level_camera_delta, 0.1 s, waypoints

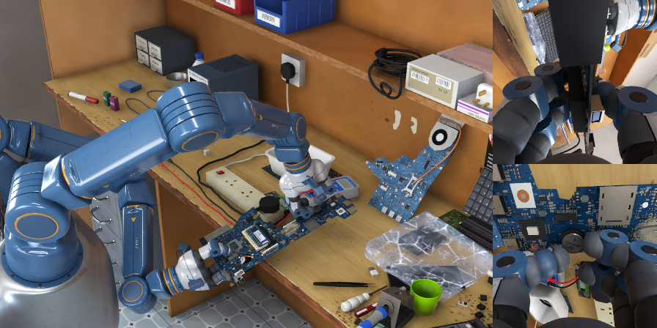R 128 869 1314, 29 94 16, -89 33 -33, 8, tips 0 -16 108, 16 16 109, -15 14 108. L -62 958 1237, 93 -32 19, -29 -94 -18, 7, tips 0 18 115, 16 -12 120, -16 -10 119. Camera 1800, -1 50 86, 100 2 0

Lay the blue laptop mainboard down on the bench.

R496483495499500500498t500500500i500498499m500500500 L500499500500500499493t500480486i498524483m500521485
